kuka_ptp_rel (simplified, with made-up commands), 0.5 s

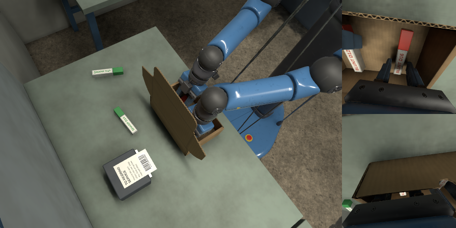R joints -21 8 79 -5 -66 14, 542 -62 23, 38 5 -92, -14 99 0, 40. L joints -19 23 62 -3 -75 20, 581 60 31, 18 0 -98, -1 100 0, 41. Torso joints 791. Base. Camera 834 234 828, -26 -30 -92, -87 49 9

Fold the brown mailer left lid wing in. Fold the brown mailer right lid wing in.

R: PTP_REL {A1 0.01, A2 -0.38, A3 3.66, A4 0.12, A5 -3.24, A6 -0.31}
L: PTP_REL {A1 -0.03, A2 -0.72, A3 4.36, A4 0.02, A5 -3.60, A6 -0.18}
L: GRIP(40.5)
